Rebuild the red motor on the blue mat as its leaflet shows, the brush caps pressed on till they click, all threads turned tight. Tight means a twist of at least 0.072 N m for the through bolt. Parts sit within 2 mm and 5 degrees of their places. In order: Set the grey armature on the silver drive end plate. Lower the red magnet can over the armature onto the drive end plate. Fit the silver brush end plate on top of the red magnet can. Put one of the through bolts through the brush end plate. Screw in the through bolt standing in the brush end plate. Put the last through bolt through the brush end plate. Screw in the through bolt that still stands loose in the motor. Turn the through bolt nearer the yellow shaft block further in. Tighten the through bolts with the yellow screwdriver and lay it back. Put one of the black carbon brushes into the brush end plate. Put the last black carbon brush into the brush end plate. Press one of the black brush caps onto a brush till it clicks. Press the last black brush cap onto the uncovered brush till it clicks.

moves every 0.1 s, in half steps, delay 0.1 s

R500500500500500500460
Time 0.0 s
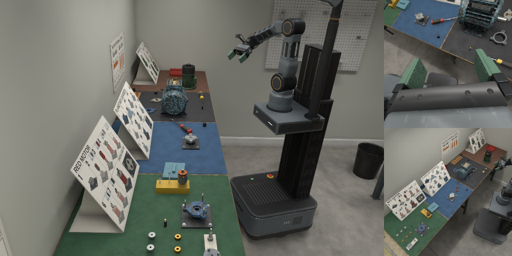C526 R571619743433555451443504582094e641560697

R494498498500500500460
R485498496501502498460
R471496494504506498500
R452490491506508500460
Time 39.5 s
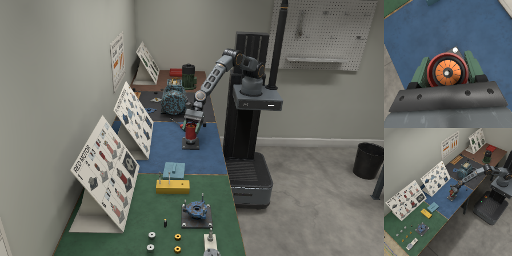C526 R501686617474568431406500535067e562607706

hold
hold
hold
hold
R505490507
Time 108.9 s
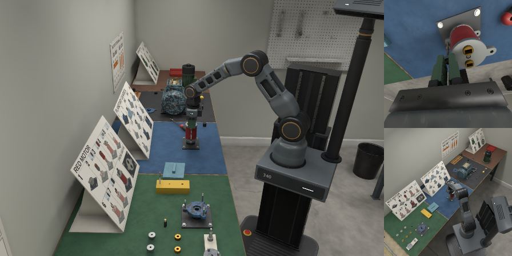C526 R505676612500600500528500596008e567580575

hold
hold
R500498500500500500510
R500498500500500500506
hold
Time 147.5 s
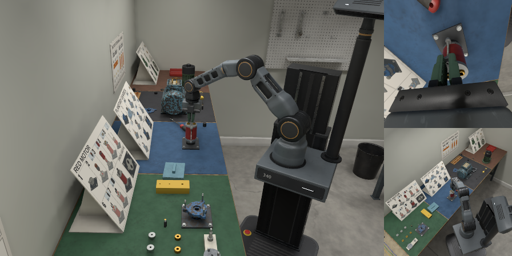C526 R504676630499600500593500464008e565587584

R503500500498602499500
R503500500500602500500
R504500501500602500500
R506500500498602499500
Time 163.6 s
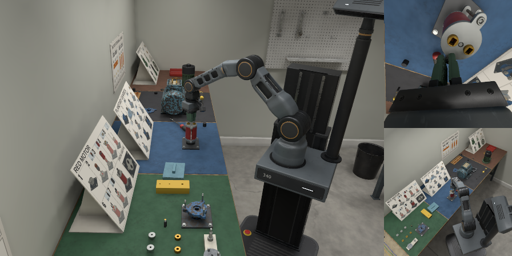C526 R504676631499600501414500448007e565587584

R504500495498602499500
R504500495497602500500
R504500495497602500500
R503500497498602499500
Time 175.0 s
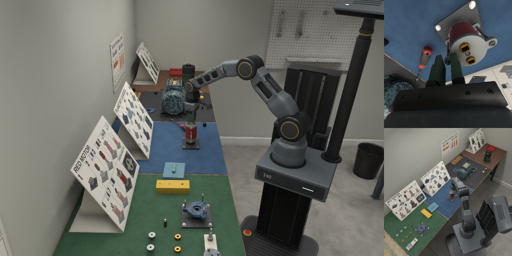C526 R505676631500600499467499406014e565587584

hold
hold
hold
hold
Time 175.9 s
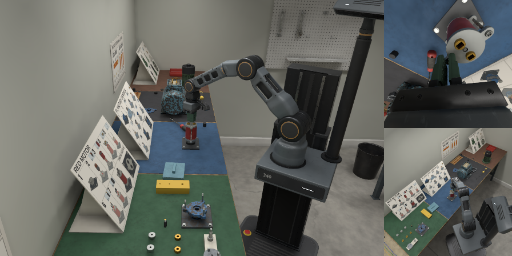C526 R505676631500600499430500428007e565587584

R500502500500604500500
R502502501500602500500
R500500500500458500500
hold
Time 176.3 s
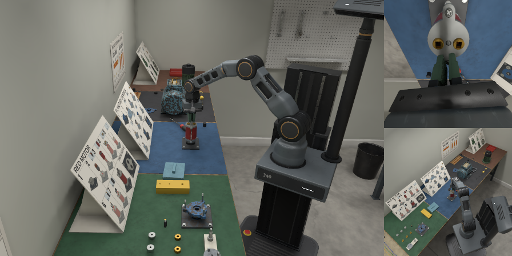C526 R504676631500600500404500471008e565587584

hold
hold
hold
R502500501500546500500
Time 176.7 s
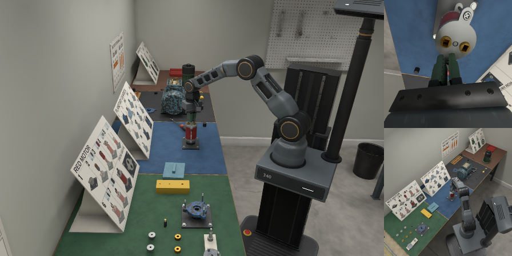C526 R504676631500600499411500453008e565587584

R502500501500592500500
R502500501500606500500
R502500501500604500500
R502500501500578500500
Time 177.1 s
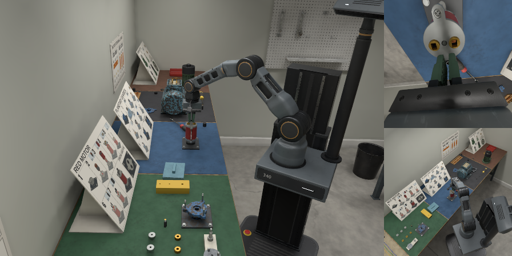C526 R504676631500600500401500516008e565587584

R503500500500552500500
R503500500500540500500
R500500500500500500500
hold
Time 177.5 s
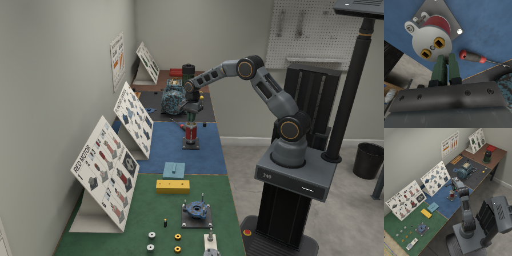C526 R504676631500600500413500550007e565587584

hold
hold
hold
R500500500500508500500
R503500500500546500500
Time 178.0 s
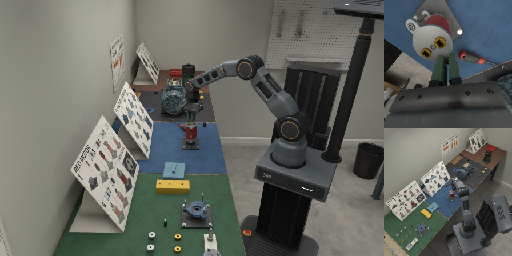C526 R504676631500600500411500546007e565587584

R503500500500586500500
R503500500500604500500
R503500500500608500500
R501500498500608500500
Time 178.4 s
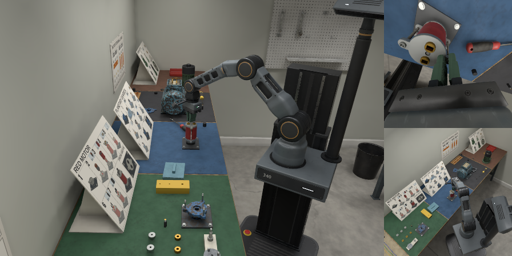C526 R505676631500600500464500593008e565587584

R501500498500602500500
R501500498500562500500
R501500498499522502500
hold
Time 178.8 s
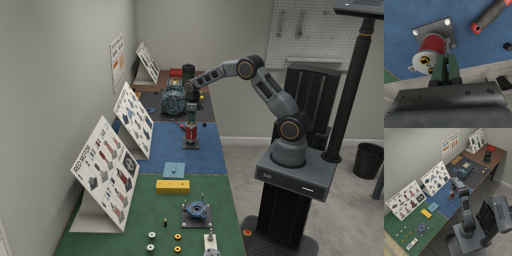C526 R505676631500600500512500599007e565587584

hold
R500500500500500500510
R500500500500500500508
hold
hold
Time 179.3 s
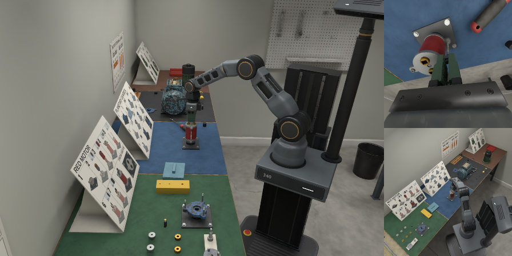C526 R505676631499600500513500599015e565587584

R500498500
R500490500
R500480497500498500500
R499476489500490500500
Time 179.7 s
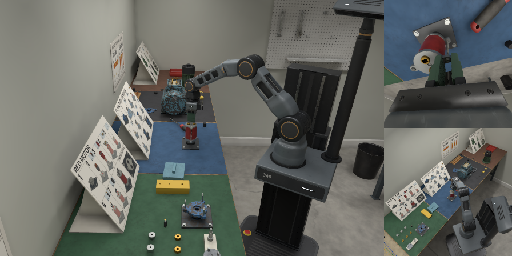C526 R505674631499600500512500599015e566586583

R500480482501482498500
R501490474501472498500
R501496472500466500500
R501498472500464500500
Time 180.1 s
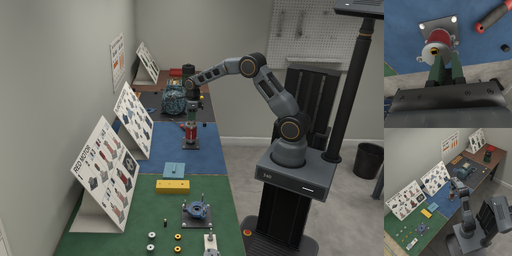C526 R505671625500600500492499600015e567583580

R502500470498462499500
R499500470498462499500
R499500470500464500500
R501500472500464500500
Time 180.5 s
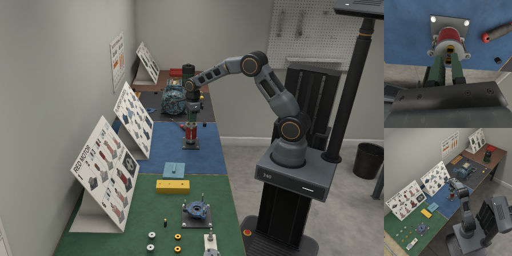C526 R505671619500600500464500593015e567581577

R501500472500464500500
R501502474500468500500
R500504479500472500500
R500510484500482500500
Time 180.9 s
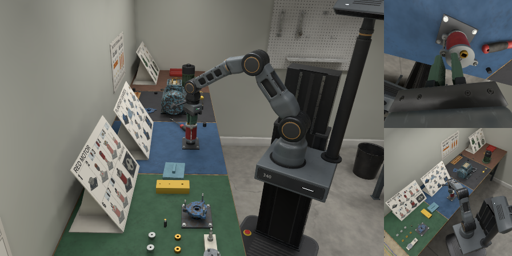C526 R505671613500600500442500581015e568579574

R500516487500492500500
R501520493500496500500
R498520499500492500500
R500512500500458500500
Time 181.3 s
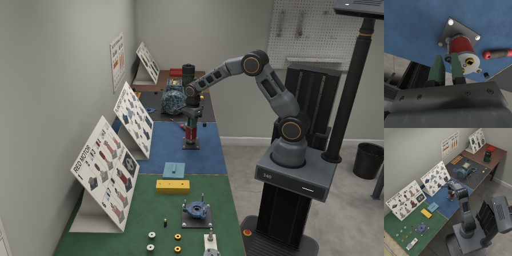C526 R505676612500600500437500577015e567580574

R500504500500418500500
R500500500500402500500
R500500500501400498500
R500500500501398498500
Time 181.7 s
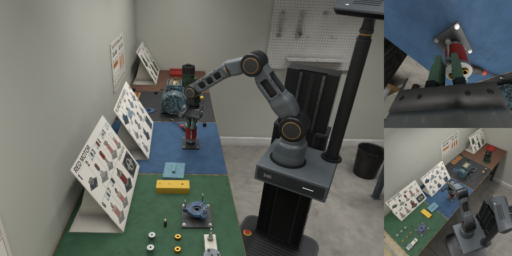C526 R505676612500600500402500520015e567580574

R500500500500398500500
R502500501498398499500
R502500501501398498500
R500500500500400500500
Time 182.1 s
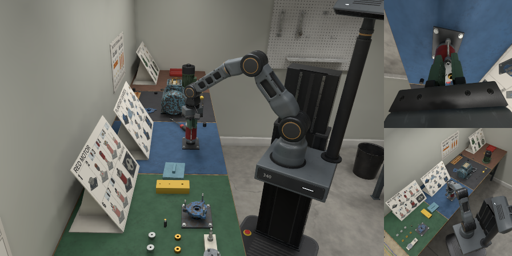C526 R505676612500600500417500444015e567580575

R498498499500406500500
R500500500500442500500
R500500500500480500500
hold
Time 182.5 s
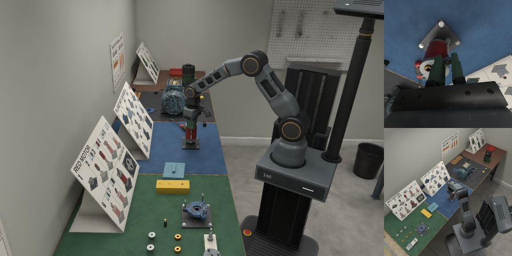C526 R505676612500600500450500414015e567580575

R500500500500500500485
hold
hold
hold
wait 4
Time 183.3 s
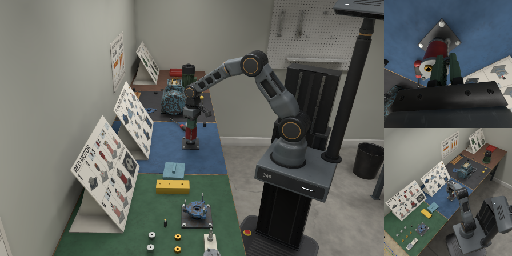C526 R505676612500600500450500414008e567580575

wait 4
R498498499
hold
hold
R498498499500540500500
R498498499500578500500
R498498499500590500500
